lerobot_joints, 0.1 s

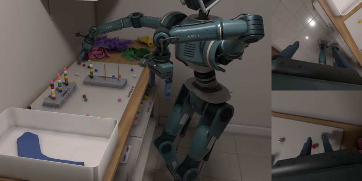R joints 74 78 -92 52 -71 45 -20, 487 -694 67, 50 -10 -86, -21 -98 -1, 33. L joints -29 131 33 103 124 -80 32, 428 311 278, 0 0 -100, 0 -100 0, 110. Torso joints 435. Base. Camera 942 1214 805, -37 -81 -46, -91 41 1
{"right_j1.pos": 74.2, "right_j2.pos": 77.6, "right_j3.pos": -92.1, "right_j4.pos": 52.4, "right_j5.pos": -71.1, "right_j6.pos": 45.0, "right_j7.pos": -19.9, "right_grip.pos": 30, "left_j1.pos": -29.1, "left_j2.pos": 130.9, "left_j3.pos": 33.4, "left_j4.pos": 103.4, "left_j5.pos": 123.7, "left_j6.pos": -80.0, "left_j7.pos": 32.3, "left_grip.pos": 100, "t1.pos": 435.0, "forward.pos": 0.0, "left.pos": 0.0, "turn_left.pos": 0.0}

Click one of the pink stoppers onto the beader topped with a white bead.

{"right_j1.pos": 73.0, "right_j2.pos": 74.8, "right_j3.pos": -92.4, "right_j4.pos": 47.1, "right_j5.pos": -71.4, "right_j6.pos": 43.7, "right_j7.pos": -17.0, "right_grip.pos": 30, "left_j1.pos": -29.1, "left_j2.pos": 130.9, "left_j3.pos": 33.4, "left_j4.pos": 103.4, "left_j5.pos": 123.7, "left_j6.pos": -80.0, "left_j7.pos": 32.3, "left_grip.pos": 100, "t1.pos": 435.1, "forward.pos": 0.0, "left.pos": 0.0, "turn_left.pos": 0.0}
